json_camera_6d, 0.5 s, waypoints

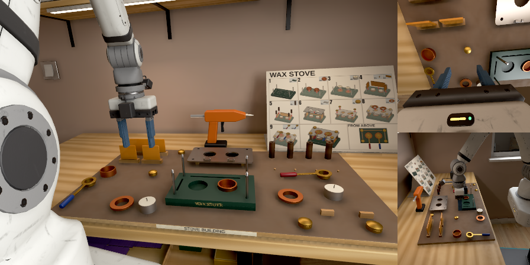R -160 27 632, 7 95 30, 98 -1 -20, 62. Base. Camera 329, -6 -95 -30
{"arm": {"position": [-0.160, 0.027, 0.632], "rotation": [0.187, -0.307, 0.933, 0.980, -0.006, -0.198], "gripper": 0.062}, "base": [0.000, 0.000, 0.000]}

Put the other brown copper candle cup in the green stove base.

{"arm": {"position": [-0.263, 0.057, 0.687], "rotation": [0.185, -0.308, 0.933, 0.981, -0.001, -0.195], "gripper": 0.062}, "base": [0.000, 0.000, 0.000]}
